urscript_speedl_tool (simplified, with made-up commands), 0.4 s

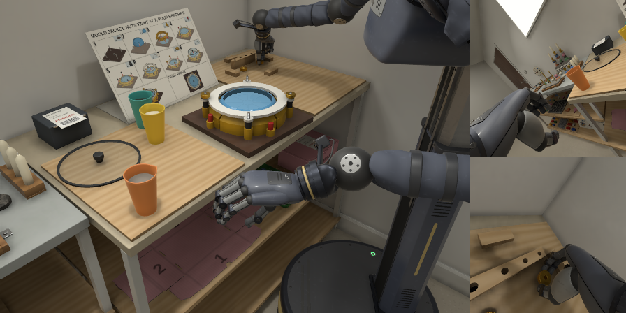R 105 569 1571, 0 100 0, 20 1 98, 24, tips 15 24 124, 24 62 126, 6 63 125, -10 40 66, -21 39 60. L 1 480 513, -50 87 0, 87 50 -1, 44, tips 15 -18 124, 21 -76 125, 4 -77 125, -12 -77 121, -27 -78 109. Base. Camera 1396, 0 56 83, 100 1 0

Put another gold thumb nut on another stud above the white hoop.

right: speedl(in_tool([0.000, -0.002, -0.039, 0.00, 0.00, 0.00]), a=5)
right: rq_move(236)
right: set_thumb([0.001, 0.010, -0.003])
right: set_index([0.001, -0.008, -0.001])
right: set_middle([0.000, -0.006, -0.002])
right: set_ring([0.000, 0.000, -0.012])
right: set_little([0.002, 0.000, -0.008])
left: speedl(in_tool([0.000, 0.000, 0.000, 0.00, 0.00, 0.00]), a=5)
left: rq_move(139)
left: set_thumb([0.000, 0.000, 0.000])
left: set_index([0.000, 0.000, 0.000])
left: set_middle([0.000, 0.000, 0.000])
left: set_ring([0.000, 0.000, 0.000])
left: set_little([0.000, 0.000, 0.000])
set_base([0.000, 0.000, 0.000])
